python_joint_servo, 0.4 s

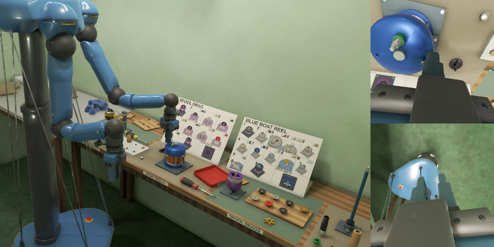R joints 34 -9 121 0 -112 -14, 317 -378 130, 0 0 -100, -35 -94 0, 24. L joints -23 25 78 0 -103 -107, 543 16 133, -1 0 -100, -76 65 1, 0. Torso joints 749. Base. Camera 491 -1580 862, 8 93 -36, 100 -5 8
right.servo_j([0.599, -0.158, 2.111, -0.001, -1.955, -0.238])
right.gripper.move(0.024)
left.servo_j([-0.407, 0.442, 1.355, -0.001, -1.805, -1.867])
left.gripper.move(0.000)
torso.move(0.749)
base.move(0.000, 0.000, 0.000)

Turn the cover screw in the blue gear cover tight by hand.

right.servo_j([0.598, -0.157, 2.109, -0.001, -1.955, -0.237])
left.servo_j([-0.363, 0.460, 1.328, 0.000, -1.790, -1.910])
